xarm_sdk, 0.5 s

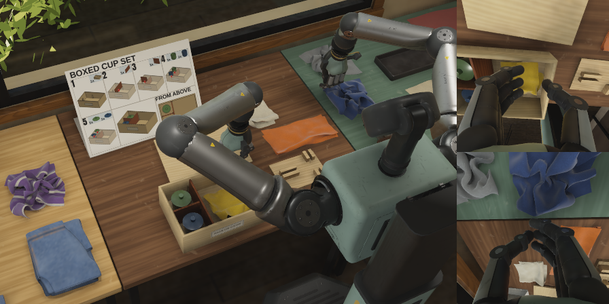R 648 -250 106, 14 0 -99, -99 -1 -14, 0, tips 0 -7 145, 23 3 146, 0 7 148, -23 2 146. L 428 226 146, 1 1 -100, 1 -100 -1, 31, tips 0 25 145, 23 -23 147, 0 -24 147, -23 -23 147. Base. Camera -522 772 1554, 55 -30 -78, -42 -91 5
right.set_servo_cartesian([648.0, -250.4, 105.7, -172.1, 0.2, -89.5])
right.set_gripper_position(0)
right.move_thumb(0.0, -7.0, 145.0)
right.move_index(23.0, 3.1, 146.4)
right.move_middle(0.0, 7.4, 147.8)
right.move_ring(-23.0, 2.4, 146.2)
left.set_servo_cartesian([428.5, 225.7, 145.6, -179.4, -0.4, 0.4])
left.set_gripper_position(206)
left.move_thumb(0.0, 24.7, 145.2)
left.move_index(23.0, -23.0, 146.9)
left.move_middle(0.0, -23.6, 146.7)
left.move_ring(-23.0, -23.1, 146.5)
base.move(0.0, 0.0, 0.0)

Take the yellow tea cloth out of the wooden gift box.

right.set_servo_cartesian([647.9, -249.8, 105.9, -172.0, 0.2, -89.5])
right.move_thumb(0.0, -4.1, 144.0)
right.move_index(23.0, 3.2, 146.3)
right.move_middle(0.0, 3.8, 146.8)
right.move_ring(-23.0, 2.3, 146.2)
left.set_servo_cartesian([372.9, 279.0, 134.1, -174.3, -0.2, 0.4])
left.set_gripper_position(207)
left.move_thumb(0.0, 24.8, 145.2)
left.move_index(23.0, -23.0, 146.8)
left.move_middle(0.0, -23.0, 146.6)
left.move_ring(-23.0, -23.0, 146.4)
